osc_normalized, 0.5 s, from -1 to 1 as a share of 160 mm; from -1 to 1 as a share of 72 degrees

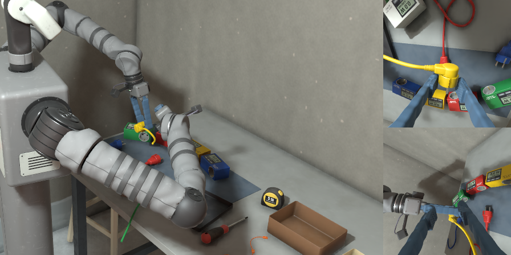R 490 57 248, 32 90 -30, 49 -43 -76, 43. L 482 190 153, 18 -19 -96, -9 97 -21, 35. Camera -301 -1463 1089, 45 77 -46, 88 -48 6

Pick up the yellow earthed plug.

[0.004, 0.021, -0.012, 0.000, 0.000, 0.000, 0.30, 0.110, -0.123, 0.206, -0.168, 0.045, 0.423, 0.60]
